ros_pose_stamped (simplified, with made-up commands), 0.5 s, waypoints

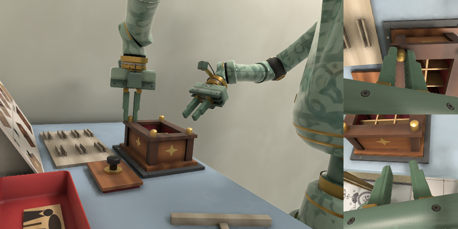R 415 69 99, 20 76 -62, 97 -25 0, 26. L 517 224 97, 1 0 -100, -71 -70 0, 13. Base. Camera 100 756 231, 48 -86 -18, -86 -50 9
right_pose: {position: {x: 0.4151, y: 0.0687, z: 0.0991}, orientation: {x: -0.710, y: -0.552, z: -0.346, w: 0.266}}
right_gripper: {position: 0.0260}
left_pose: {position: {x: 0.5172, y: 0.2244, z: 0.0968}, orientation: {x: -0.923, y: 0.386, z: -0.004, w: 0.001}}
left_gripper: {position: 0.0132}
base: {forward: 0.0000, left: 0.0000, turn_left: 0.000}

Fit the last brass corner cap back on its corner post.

right_pose: {position: {x: 0.4158, y: 0.0690, z: 0.0986}, orientation: {x: -0.711, y: -0.552, z: -0.345, w: 0.266}}
left_pose: {position: {x: 0.5163, y: 0.2253, z: 0.0800}, orientation: {x: -0.923, y: 0.386, z: -0.003, w: 0.001}}
left_gripper: {position: 0.0001}
base: {forward: 0.0000, left: -0.0001, turn_left: 0.000}
